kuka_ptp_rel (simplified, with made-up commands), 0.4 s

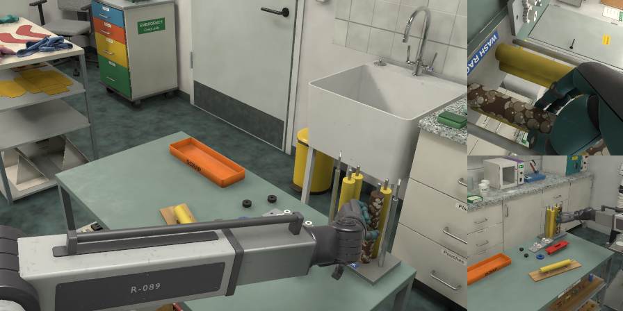R joints 1 79 133 72 -41 -157, 824 110 121, 90 2 -43, -2 100 0, 24, tips 16 26 122, 24 66 123, 6 65 123, -8 30 74, -17 31 65. Torso joints 686. Base. Camera 147 -568 818, 37 79 -49, 91 -41 2

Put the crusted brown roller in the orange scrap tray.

PTP_REL {A1 0.21, A2 1.72, A3 -10.6, A4 -1.80, A5 -0.77, A6 2.35}
GRIP(9.3)
SET_index({index_x -0.4, index_y -0.9, index_z -0.1})
SET_middle({middle_x -0.2, middle_y -1.3, middle_z -0.3})
SET_ring({ring_x 0.3, ring_y -1.2, ring_z -4.1})
SET_little({little_x -0.2, little_y -1.3, little_z -4.1})
